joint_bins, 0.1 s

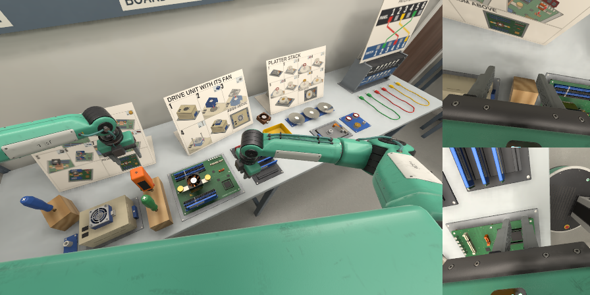R joints 53 41 -82 116 58 -87 -34, 445 -148 935, 0 1 -100, -95 -30 0, 18. L joints 82 57 -103 106 -101 73 -110, 541 313 999, 0 1 -100, 31 -95 -1, 70. Torso joints 800. Base. Camera 128 -8 1581, 58 -8 -81, -13 -99 0

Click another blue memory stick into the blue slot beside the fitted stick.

129 137 130 122 133 133 114 41 128 128 128 128 128 128 128 162 128 128 128 128
